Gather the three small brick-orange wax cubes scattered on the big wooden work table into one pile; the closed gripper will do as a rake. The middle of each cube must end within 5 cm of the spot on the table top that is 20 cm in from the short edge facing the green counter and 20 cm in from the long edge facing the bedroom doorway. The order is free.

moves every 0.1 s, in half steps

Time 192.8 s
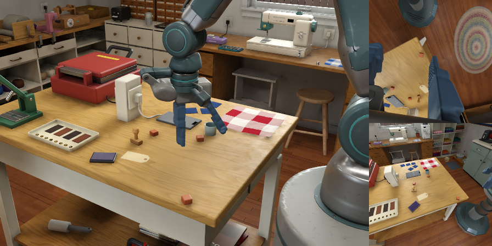C526 R502615452500600500405500470090e559481419

R503498500500500500460
R503512503500492500460
R506536508499482502460
R508564515497460500460
R510588522497436500460
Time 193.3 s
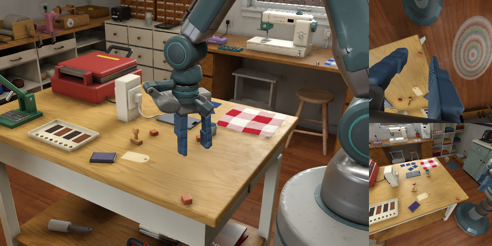C526 R503623454500600499410499456050e554484424

R507600525497420503460
R509600524496414505460
R510598522496414505469
R510600522496416505500
R507588519499430504500
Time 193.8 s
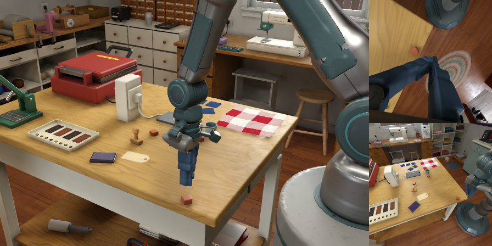C526 R505653461500600494472494404000e537500441

R507570517499452504500
R505544510500472503500
R505522504502486501500
R503506500502494501500
hold
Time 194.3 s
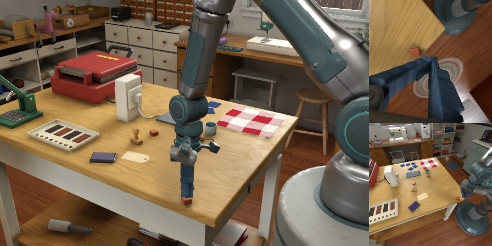C526 R505662463500600494491494401000e531508447

R503498500
hold
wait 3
R503494497
hold
R504496498
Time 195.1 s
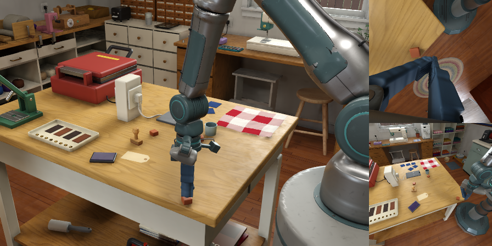C526 R505662463499600494491494401000e531508447

R504498498
hold
R501504498
R502524501
R503544505
R504552514
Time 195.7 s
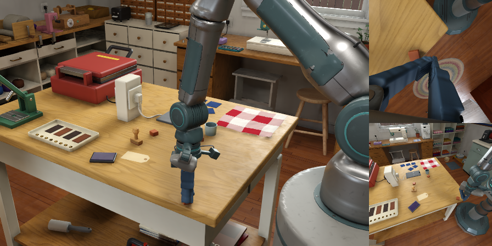C526 R505667464500600494491494401000e529512450

R504546522
R505526534
R506506542502498501500
R508498549506496500500
R507498556508494499500
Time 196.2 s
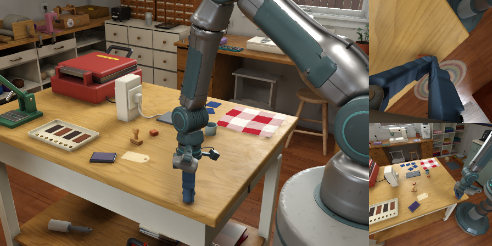C526 R506674474500600495493495400000e528519457

R503498569508492499500
R504498581506494500500
R507498586
R506498587503500500500
R506496587503502500500
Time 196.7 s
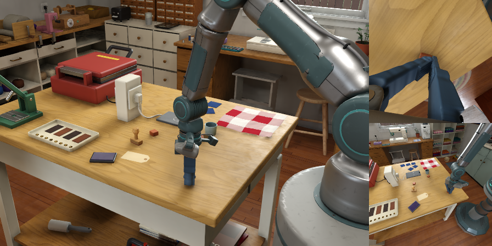C526 R507674498500600499496499400000e533523466

R506498585502506501500
R504498578502508501500
R506498566502510501500
R506496551503508500500
R505496534501506498500
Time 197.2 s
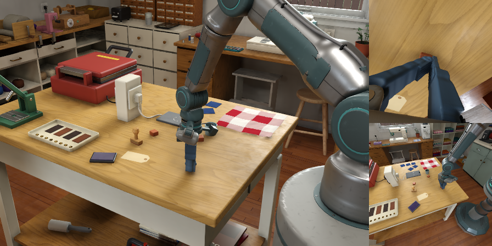C526 R508674516500600500489500401000e538529474

R502498515
R502498504
R501496498502500501500
hold
hold
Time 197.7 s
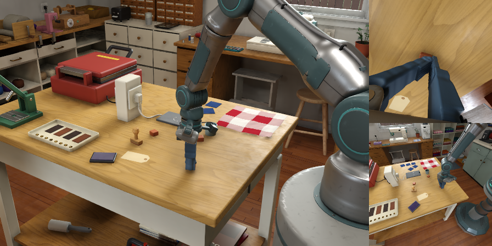C526 R508674517500600500488500401000e538529475

R497474500502504501500
R489452509503512503500
R473444543508534507500
R457454577512558511500
R452468591512574516500
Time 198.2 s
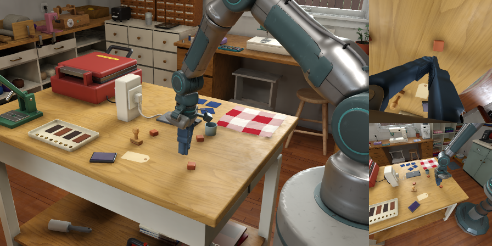C526 R501663528495600507458504409000e540526473

R452480591513580519500
R458488585512582523500
R459492578512580526500
R461494575512578529500
R461496572511576530500
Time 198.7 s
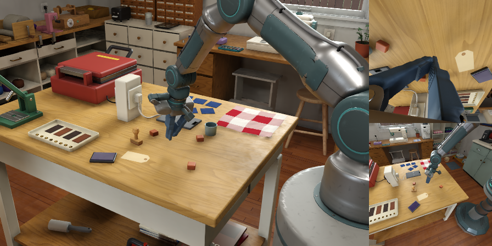C526 R489661550484596524408494462000e539533477

R462496571508572533500
R464498569507568535500
R464498572507566538500
R462500571504564541500
R460500574503562542500
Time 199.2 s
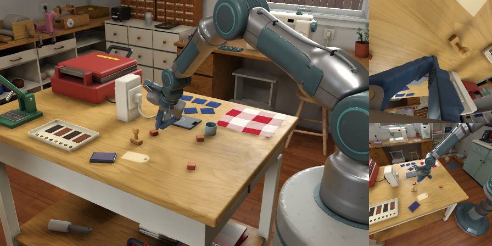C526 R478661570473588540410463521000e537544481

R457500577502562544500
R454502580499562547500
R456502581498560548500
R462502571497548540500
R470500553498532530500
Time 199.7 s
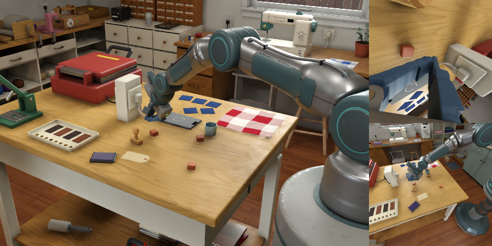C526 R466663590465577553451437560000e535564485

R482498530500518518500
R494498513502508510500
R499496504502502504500
hold
hold
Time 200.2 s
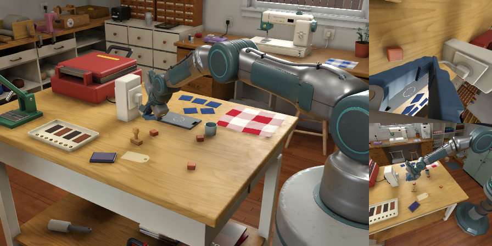C526 R464663594464575555458434563000e535572486

hold
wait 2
R504496495
R504494495
hold
hold
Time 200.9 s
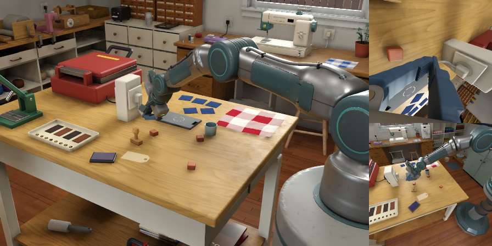C526 R464662593464575555458434562000e535572486

hold
R505522494
R506546490497500500500
R514550478496502499500
R521530470
R526510461
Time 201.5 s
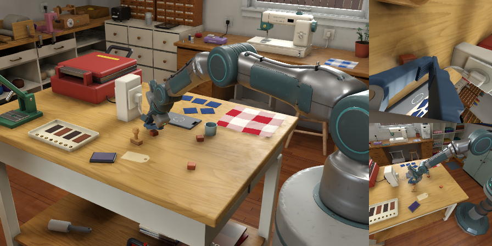C526 R466672590464576554459435564000e535574486

R530500457498500499500
R529500454495500496500
R531504453491502495500
R536504447487504491500
R541506438481506489500
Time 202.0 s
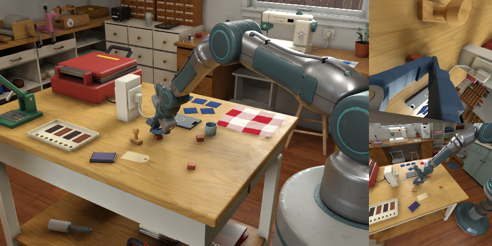C526 R474672578468580551457440567000e535559484

R548506427476506485500
R551504420472506483500
R551502417472506483500
R551500417472504483500
R550498416473504485500
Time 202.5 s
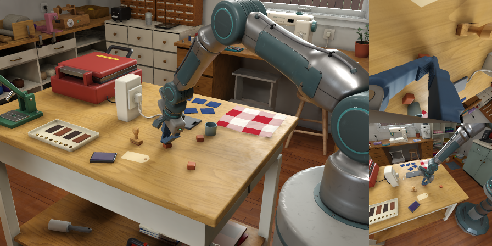C526 R486673558482593532454463581000e536546481

R548496417473502485500
R548498417472502483500
R547498419471502485500
R542498425475500486500
R537498437478500489500
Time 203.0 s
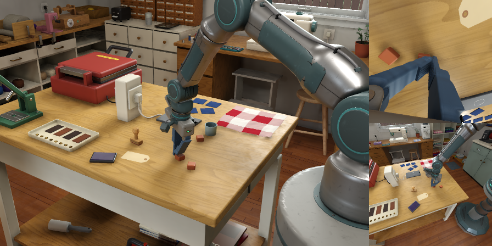C526 R498673537495599509452489587000e537538478

R529498451484500491500
R522498466487500494500
R511498481
hold
hold
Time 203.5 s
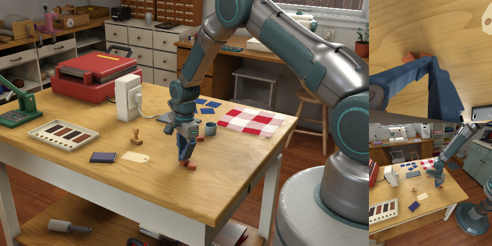C526 R502674529500600500452500588000e538536478

hold
hold
hold
R502498501
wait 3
R497474516
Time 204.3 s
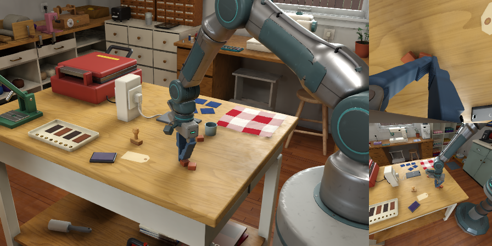C526 R502674529500600500452500588000e538537478

R494450537501502498500
R506438569503508500500
R521444595504512501500
R533462614506518502500
R539480619506520502500
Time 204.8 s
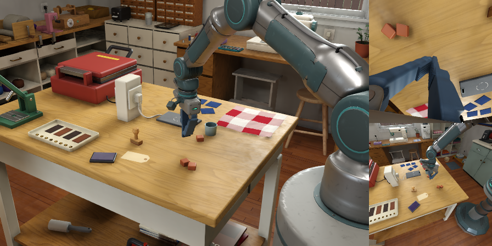C526 R506661553499600503462497592000e543538483

R542496619506520502500
R542500616509520502500
R536504595507516501500
R529504570504510501500
R517504541504504501500
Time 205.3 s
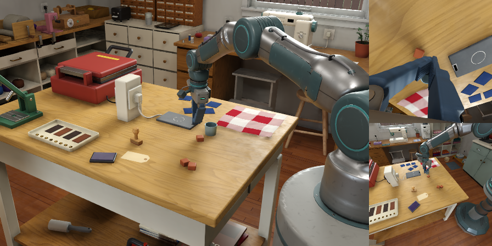C526 R515662579499600506475493597000e551559493

R508500521
hold
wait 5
R501498496
hold
hold
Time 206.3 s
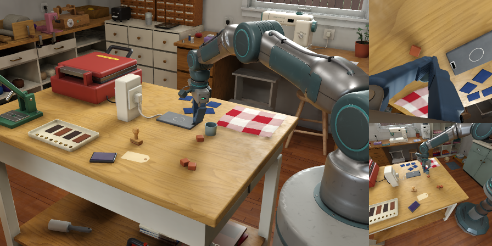C526 R515662580499600508475492596000e551562494

hold
R504524493499502502500
R505548488
R507554477
R508538467500502500500
R511518457497510500500
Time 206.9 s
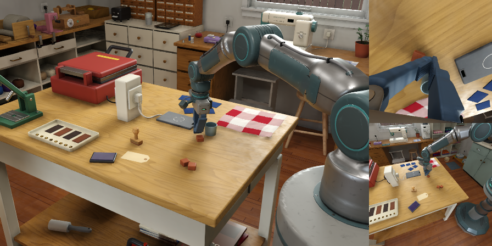C526 R516673576498600507476493597000e551563494

R515502449496520499500
R514496441493536499500
R512498428490550499500
R504498416492552501500
R494496407494546500500
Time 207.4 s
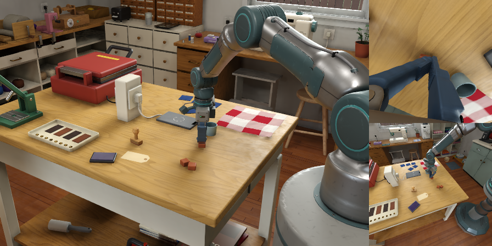C526 R519674559500600501511499599000e550549490

R485494402497532500500
R481496404498518499500
R478498412498500499500
R481498422498486499500
R487496438500480500500
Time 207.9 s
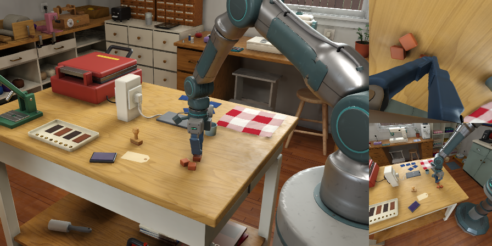C526 R514674535500600500522500598000e544536482

R493492459499482502500
R499474492
R504452517499496502500
R506438527
R506440524
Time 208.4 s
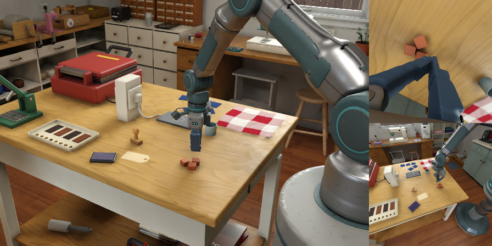C526 R513665534499600500513500599000e545529479

R504460514
hold
hold
R501498498
hold
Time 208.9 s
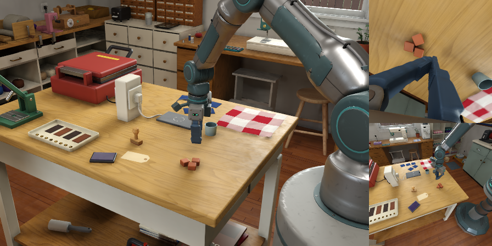C526 R513661536499600500513500599000e547527478

hold
R503498500
hold
R503496500
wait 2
R501498498
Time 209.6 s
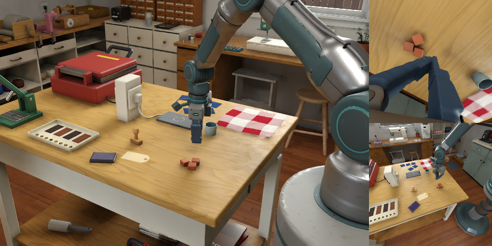C526 R513661536499600500513500599000e547527478

R503482497500500500540
R505454494500500497540
R510424482500500497540
R520400465500500500540
R528402453500500500540
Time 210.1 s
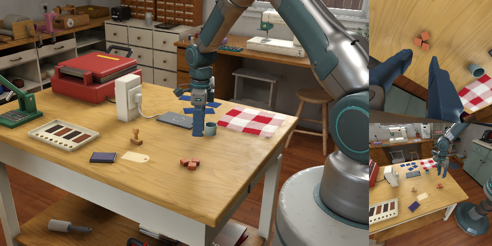C526 R515647532500600500513500599041e550516472

R531424453500500500540
R523456464498500499535
R512482484
hold
hold
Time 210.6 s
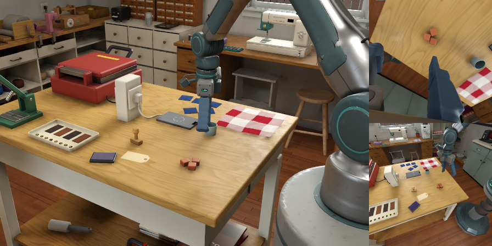C526 R519636525501600500513500599090e554506465

hold
hold
hold
hold
hold
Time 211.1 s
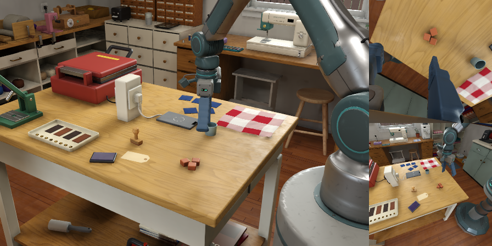C526 R519636525501600500513500599090e554506465

hold
hold
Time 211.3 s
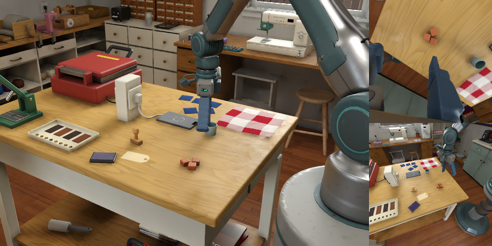C526 R519636525501600500513500599090e554506465

hold
hold
hold
hold
hold
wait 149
done
